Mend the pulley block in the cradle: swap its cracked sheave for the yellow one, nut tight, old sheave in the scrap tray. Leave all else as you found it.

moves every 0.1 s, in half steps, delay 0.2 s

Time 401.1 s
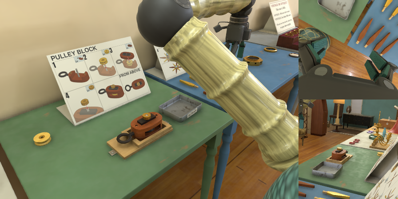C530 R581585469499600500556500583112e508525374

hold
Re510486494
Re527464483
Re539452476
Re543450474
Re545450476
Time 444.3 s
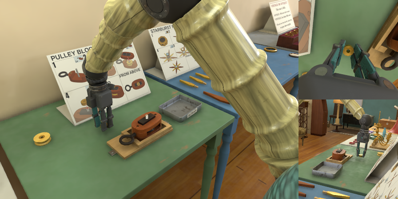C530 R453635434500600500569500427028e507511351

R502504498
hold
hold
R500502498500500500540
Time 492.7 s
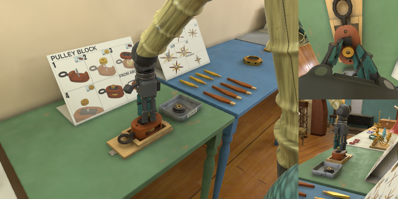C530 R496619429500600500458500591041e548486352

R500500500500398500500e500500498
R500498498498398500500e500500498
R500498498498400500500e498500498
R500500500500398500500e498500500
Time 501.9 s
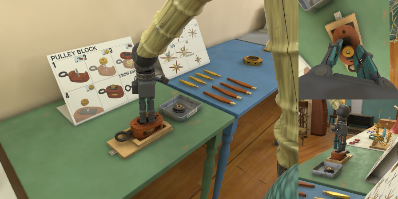C530 R496620429500600500527500404042e548486352

R500500500498398500500e498500500
R500500500498400500500e498500500
R500500500500400500500e500500498
R500498500500400500500e500500498
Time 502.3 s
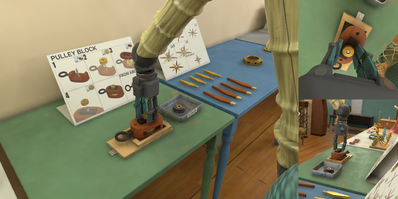C530 R496620429500600500586500450042e548486352

R500498498500428500500e498500498
R500500498500470500500
R500500500500494500500
R500500500
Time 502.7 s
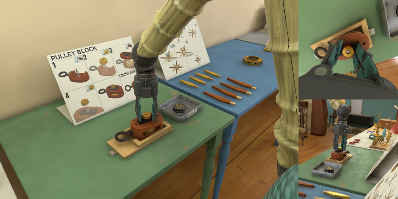C530 R496620429500600500600500507042e548486352

R500500500500500500460
hold
hold
hold
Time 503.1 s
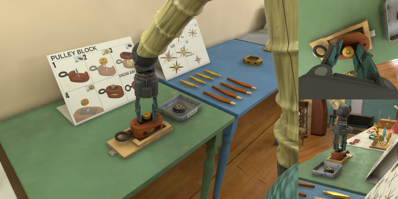C530 R496620429500600500600500508037e548486352

R500500500500502500500
R500500500500534500500
R500498500500578500500
R500498498502600500500
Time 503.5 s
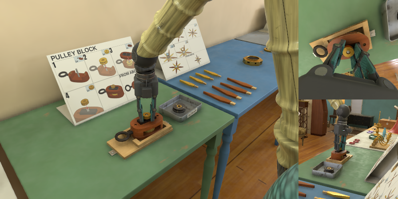C530 R496620429500600500600500505027e546487351

R500498498502598500500e433532437
R500498500502594500500e458522464
R500498500500592498500e485508489
R500498500502592500500e494504494
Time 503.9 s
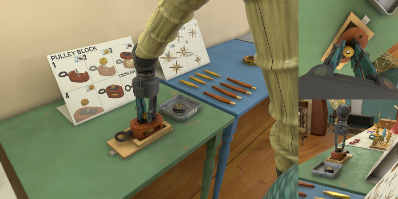C530 R496620429500600500579500439027e533492339

R500498498502592500500e496502494
R498498498500592500500e500500498
R500498500500592500500e498502498
R500498500502594500500e504498502
